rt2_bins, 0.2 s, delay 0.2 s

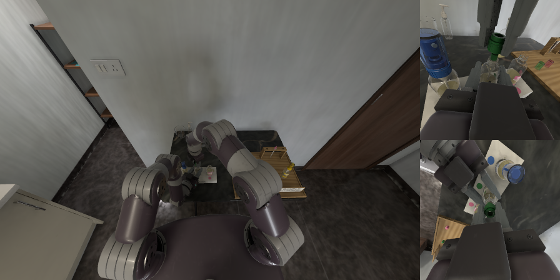R 477 27 160, 1 1 -100, 83 56 1, 25. L 477 26 93, 85 -50 -18, -50 -86 0, 39. Base. Head -6 49. Camera 21 -7 888, 66 -7 -75, -10 -100 0

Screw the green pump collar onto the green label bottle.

0 127 128 123 128 128 128 255 128 128 128 128 128 128 177 128 128 128 128 128
